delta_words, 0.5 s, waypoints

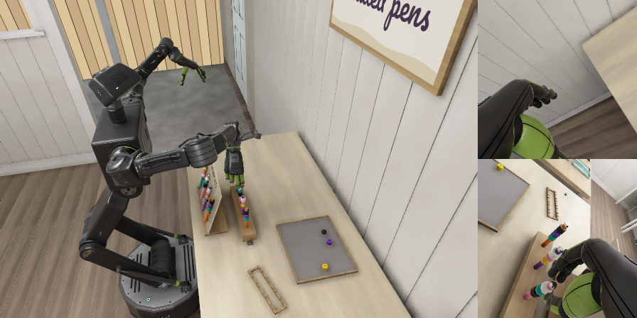R -37 878 964, 0 100 0, 5 0 -100, 21, tips 15 29 124, 24 65 126, 7 65 126, -10 40 66, -22 39 60. L -272 688 1553, 0 100 0, -96 0 -29, 96, tips 15 12 123, 21 -106 124, 4 -106 125, -13 -107 122, -28 -104 102. Base. Camera 1035, -3 62 79, 100 5 0

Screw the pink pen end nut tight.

R left 1 near 1 ccw 61 close 1t500499500i500501500m500500500r500500500l500500500 L right 0 tipaway 0t500500500 B500500500
